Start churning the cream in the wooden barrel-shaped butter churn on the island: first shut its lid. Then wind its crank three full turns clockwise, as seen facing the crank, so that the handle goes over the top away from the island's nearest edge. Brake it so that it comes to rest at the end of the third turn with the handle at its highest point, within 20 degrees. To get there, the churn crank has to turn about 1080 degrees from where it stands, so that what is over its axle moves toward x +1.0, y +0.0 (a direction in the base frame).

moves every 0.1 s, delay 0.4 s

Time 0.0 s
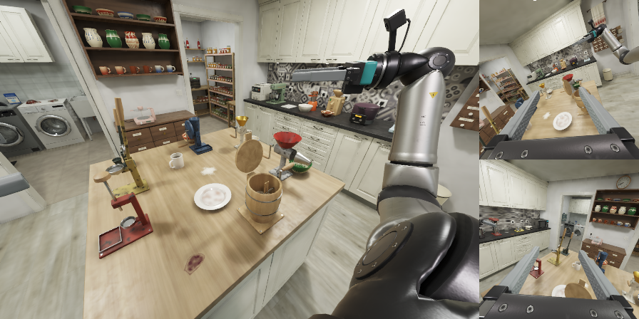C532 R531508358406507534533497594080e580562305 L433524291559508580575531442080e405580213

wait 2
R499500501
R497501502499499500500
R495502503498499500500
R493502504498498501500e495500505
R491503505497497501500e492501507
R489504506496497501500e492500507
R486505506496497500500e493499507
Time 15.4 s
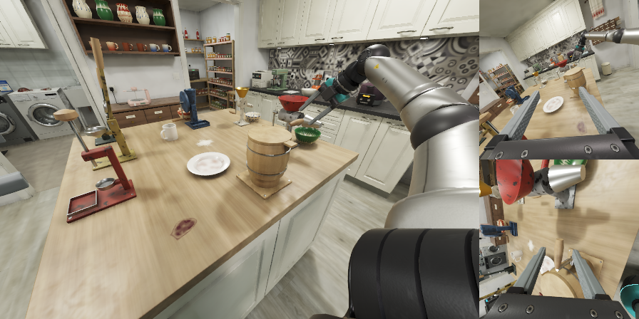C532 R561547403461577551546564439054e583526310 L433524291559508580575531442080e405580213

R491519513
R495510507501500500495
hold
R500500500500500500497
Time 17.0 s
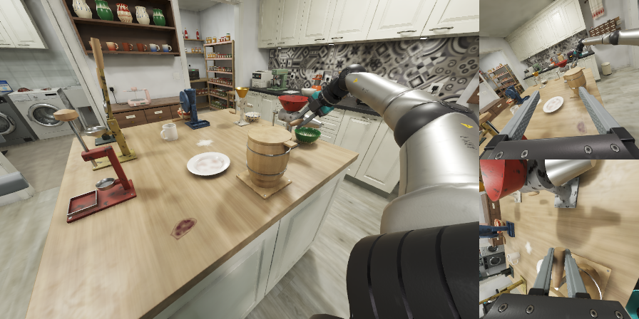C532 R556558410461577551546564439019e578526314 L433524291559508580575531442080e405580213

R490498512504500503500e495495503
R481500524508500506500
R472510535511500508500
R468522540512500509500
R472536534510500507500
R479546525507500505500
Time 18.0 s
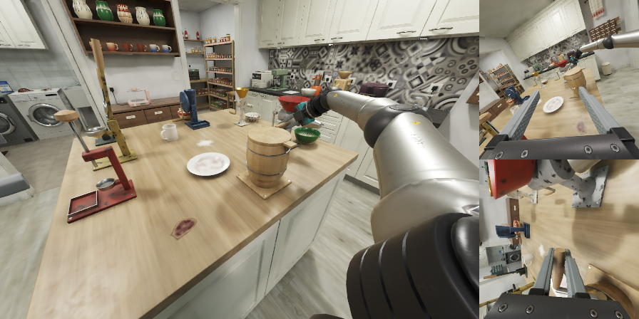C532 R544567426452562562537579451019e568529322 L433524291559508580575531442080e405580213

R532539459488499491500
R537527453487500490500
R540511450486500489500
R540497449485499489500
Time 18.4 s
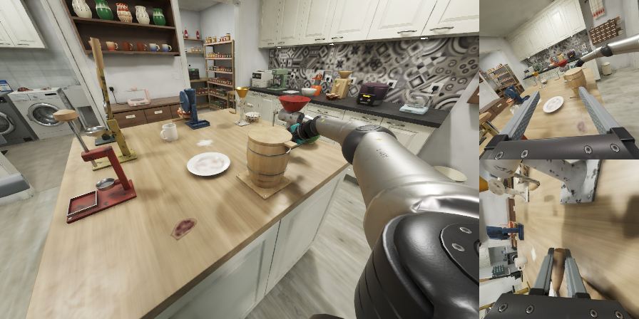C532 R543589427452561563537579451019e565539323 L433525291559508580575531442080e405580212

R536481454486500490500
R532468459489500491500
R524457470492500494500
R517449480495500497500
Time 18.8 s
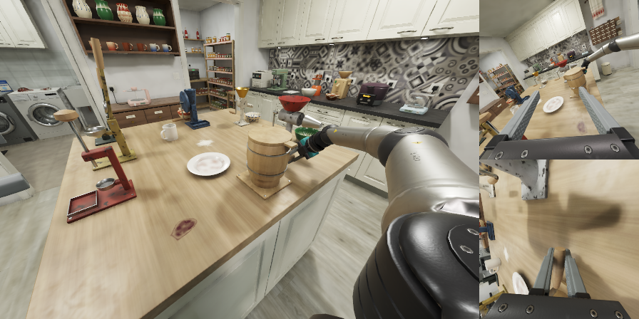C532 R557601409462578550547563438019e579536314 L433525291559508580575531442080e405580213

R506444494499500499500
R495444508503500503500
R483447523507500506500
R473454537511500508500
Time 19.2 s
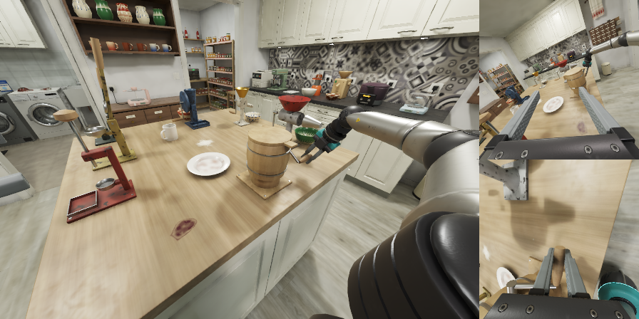C532 R568588394472589537554546429019e588534304 L433525291559508580575531441080e405580213

R463467549515500511500
R459483552516500511500
R460500551516500511500e478497516
R462512548515500511500
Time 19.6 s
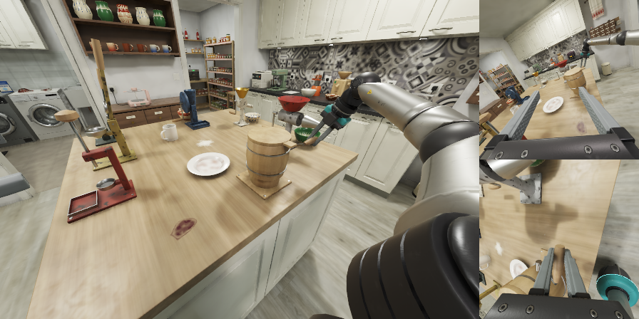C532 R568567395471588537553547429019e585531308 L433524291559507580575531442080e405580214

R467525541513500510500
R471537534511500508500
R481548522507500504500
R489556511502500501500
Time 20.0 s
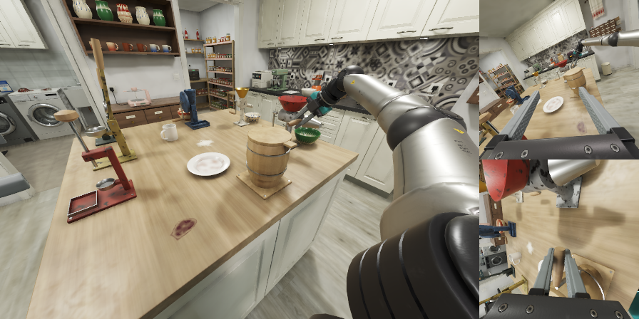C532 R553558415458573554544568442019e576528317 L433525291559508580575531442080e405580213

R501561496498500498500
R512559481495499496500
R524550468491499493500
R531538459489500491500
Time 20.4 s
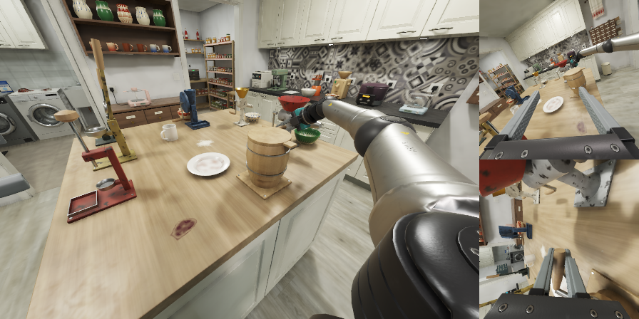C532 R543572428450558565535581454019e566535323 L433525291559508580575531442080e405580213

R537524453486500489500
R539511450485499489500
R539495450485499489500
R536481454487500490500
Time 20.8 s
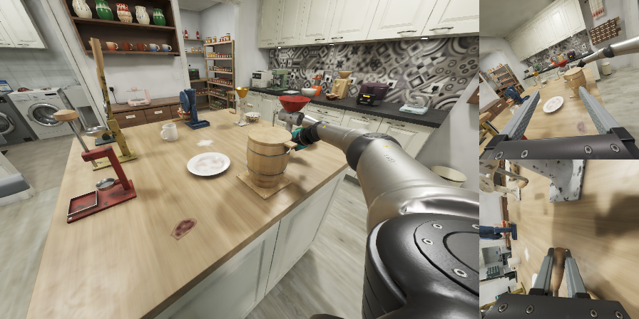C532 R546595423454565560539576448019e568542321 L433525291559508580575531442080e405580213

R531467461489500492500
R525456469491500494500
R516448482
R506443494
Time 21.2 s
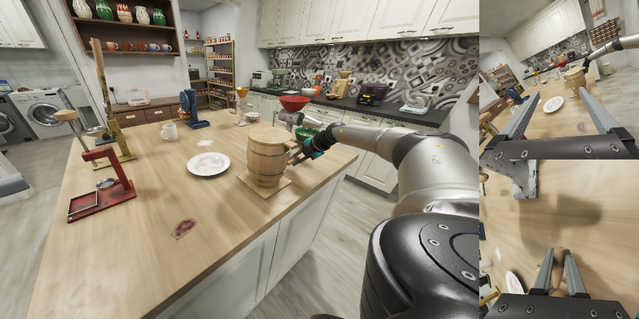C532 R561599404465582546550558435019e583536311 L433525291559508580575531442080e405580213

R494443510504500503500
R483447524508500506500
R472456539513500509500
R464470548514500511500
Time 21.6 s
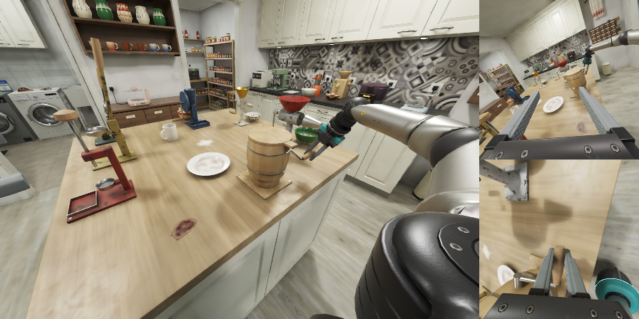C532 R569583392473590535554544428019e589532304 L433525291559508580575531442080e405580213

R460486552515500511500
R459500552516500512500
R462516547515500511500e477507517 Le500501500
R466528541512500509500
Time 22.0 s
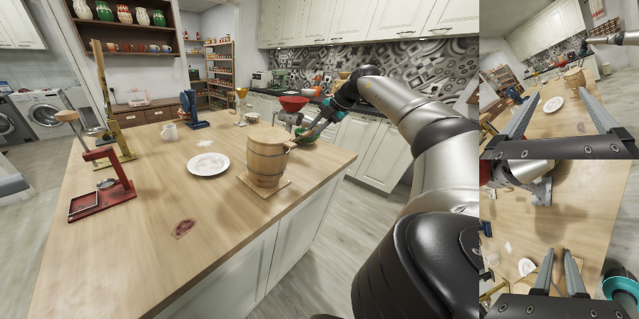C532 R564561400468585542551553432019e583531311 L433524291559507580575531442080e405580214

R473539532509500507500
R480549523507500505500
R491556509
R501560495499500499500
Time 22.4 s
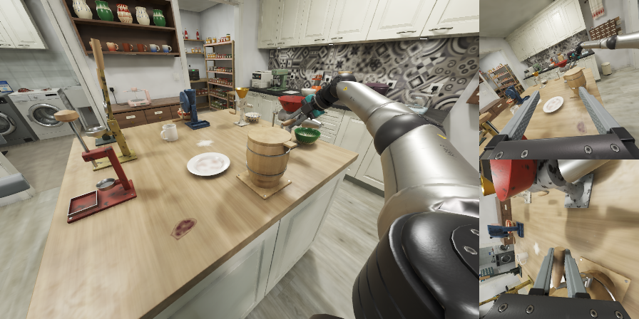C532 R549560420455568558541573446019e573532319 L433525291559508580575531442080e405580213

R514557480494499495500
R523549468491499493500
R531537459488500491500
R537525453486500489500
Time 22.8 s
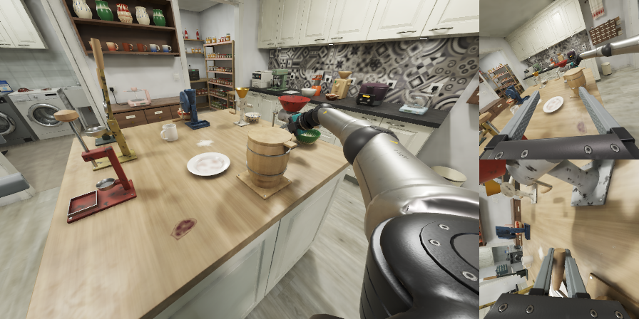C532 R542578429451558565535581453019e564540323 L433525291559508580575531442080e405580213

R539508450485499489500
R540494450485499489500
R536479455487500490500
R532466461489500491500
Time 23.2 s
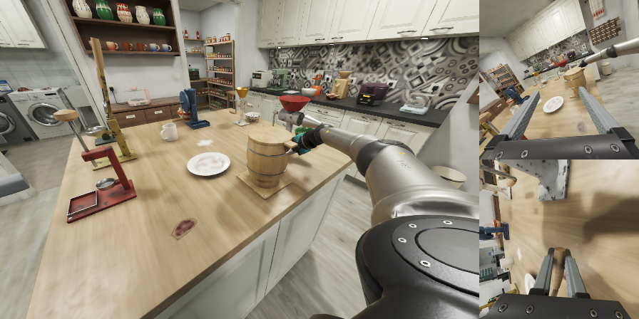C532 R550598418456569557542572445019e573544317 L433525291559508580575531441080e405580213

R524455471492500494500
R516448482494500496500
R505444496499500500500
R494443510504500503500
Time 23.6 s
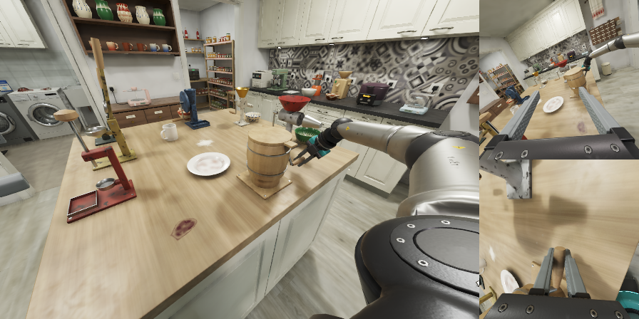C532 R564596399468585542552552432019e586535307 L433525291559508580575531441080e405580213

R484449523508500506500
R476460533510500508500
R472474537511500508500
R472486536511500508500
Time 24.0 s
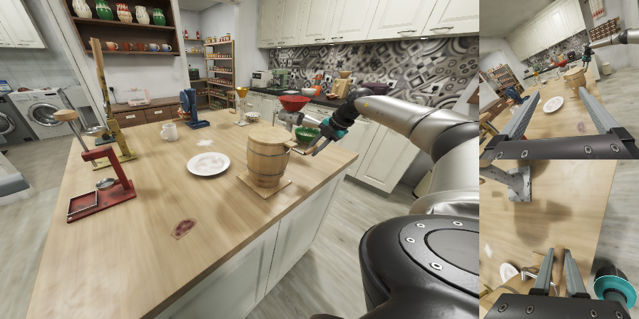C532 R570577392474590534555543428019e588530305 L433524291559508580575531442080e405580213

R477494529509500507500
R481499524507500505500
R489501514504500503500
R494501507
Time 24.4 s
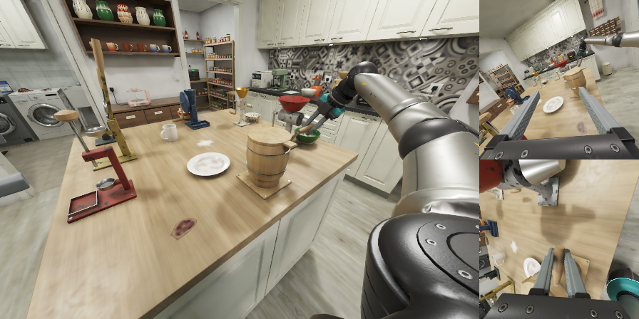C532 R562559402466583544550556434019e581532313 L433524291559508580575531442080e405580213

hold
R497501503
R497501503501500500529
hold
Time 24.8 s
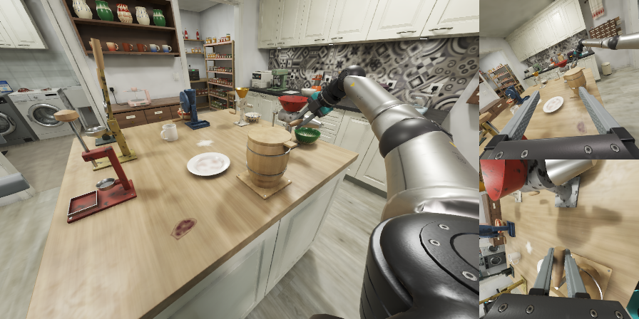C532 R556558411460576552546565440019e576533316 L433525291559508580575531442080e405580213

hold
hold
hold
hold
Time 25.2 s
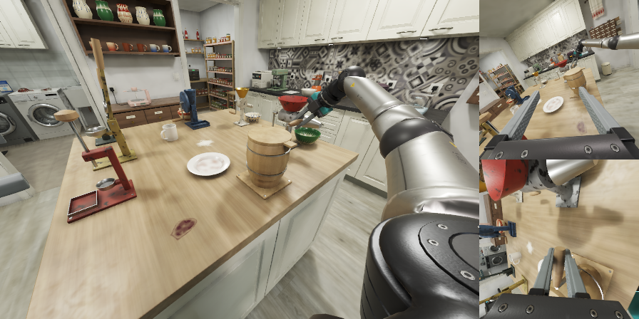C532 R555557411460575552546566440023e576533316 L433524291559508580575531442080e405580213

R501498499
R506489492
R512478485
R520471476
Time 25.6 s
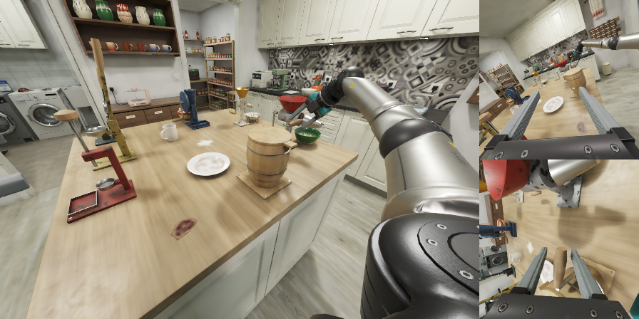C532 R555558412460575552546566440048e576533316 L433524291559508580575531442080e405580213

R523470470
R523476470
R519484475
R511492485
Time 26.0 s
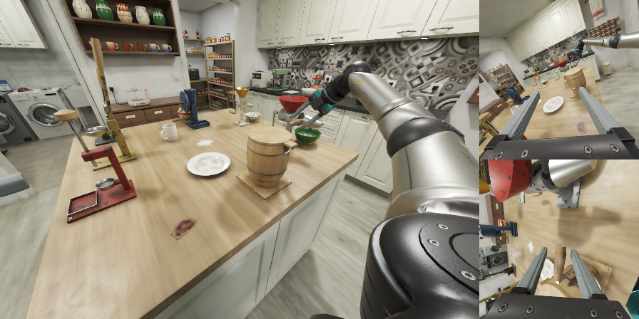C532 R557553408460575553546566440048e579532314 L433524291559508580575531442080e405580213

hold
hold
hold
hold
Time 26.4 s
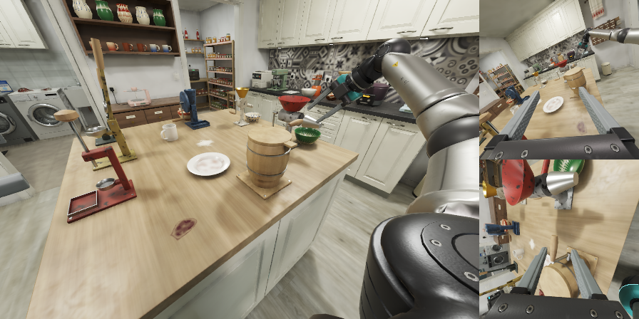C532 R567543396460575553546566440048e588529305 L433524291559508580575531442080e405580213

R501500500
hold
R500500500
hold
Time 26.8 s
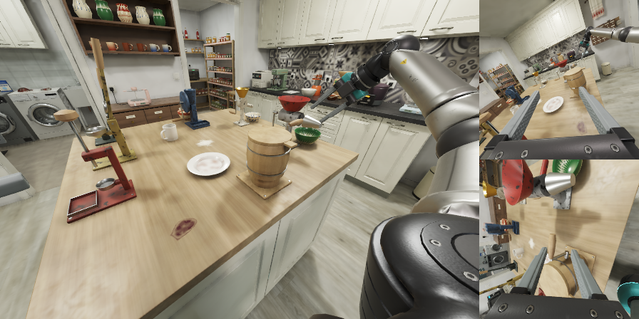C532 R568542395460575552546566440048e589528304 L433525291559508580575531442080e405580213

hold
hold
hold
hold
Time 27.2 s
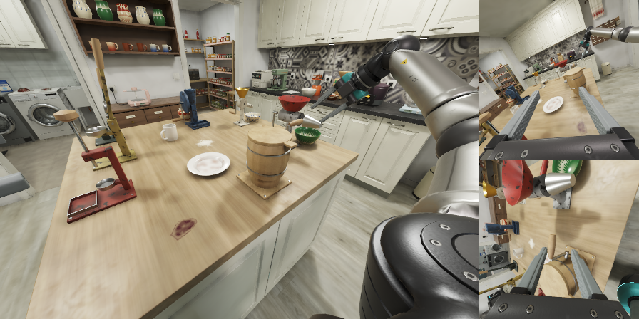C532 R568542395460575552546566440048e589528304 L433524291559508580575531442080e405580213

hold
hold
hold
hold
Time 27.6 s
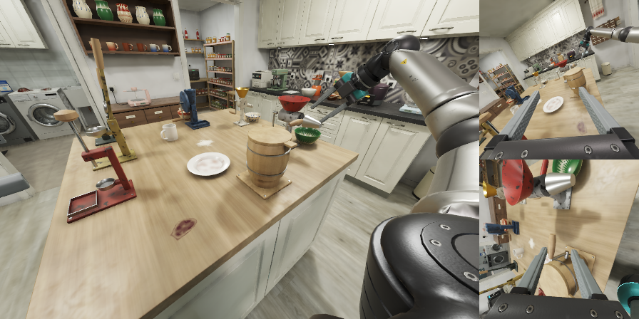C532 R568542395460575552546566440048e589528304 L433525291559508580575531442080e405580213

hold
hold
hold
hold
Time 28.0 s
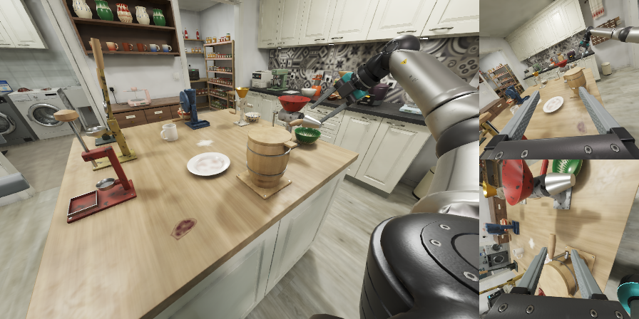C532 R568542395460575552546566440048e589528304 L433525291559508580575531442080e405580213

done
